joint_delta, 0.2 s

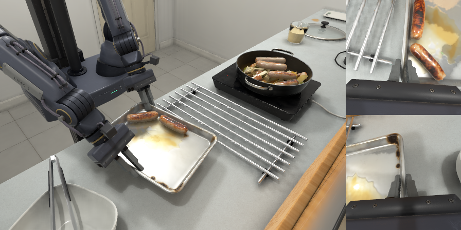R joints 11 40 16 90 -36 16 14, 651 -169 69, 60 26 -76, 20 -96 -18, 12. L joints -68 41 -47 119 -8 11 51, 464 37 69, 53 -4 -85, 20 -96 17, 13. Torso joints 532. Camera 987 -370 585, -54 54 -65, 70 71 1

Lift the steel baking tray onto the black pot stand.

R514509487518482465500488 L497541514502513475517487
